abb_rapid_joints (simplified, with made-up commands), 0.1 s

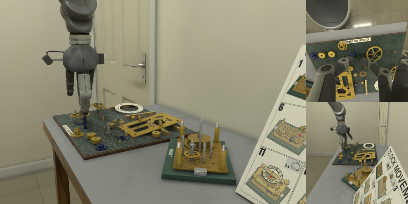R joints -59 39 -23 116 24 34 -80, 429 322 85, 1 5 -100, 11 99 5, 20, tips 0 -23 176, 30 124 158, 0 21 178, -30 124 157. Torso joints 877. Base. Camera 267 -438 267, 45 86 -22, 89 -46 1
MoveAbsJ [-59.5,38.8,-22.8,115.9,24.4,34.3,-80.2], v10, fine, tool0;
g_MoveTo 20.2;
Set_thumb [0.0,-22.8,175.7];
Set_index [30.3,123.9,157.8];
Set_middle [0.0,20.6,177.9];
Set_ring [-30.3,124.3,157.2];
Set_torso [877.4];
Set_base [0.0,0.0,0.0];

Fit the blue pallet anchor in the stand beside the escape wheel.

MoveAbsJ [-59.3,39.1,-22.5,115.8,24.7,34.0,-80.3], v20, fine, tool0;
Set_thumb [0.0,-22.9,175.6];
Set_index [30.3,125.8,156.7];
Set_middle [0.0,20.7,177.9];
Set_ring [-30.3,124.3,157.3];
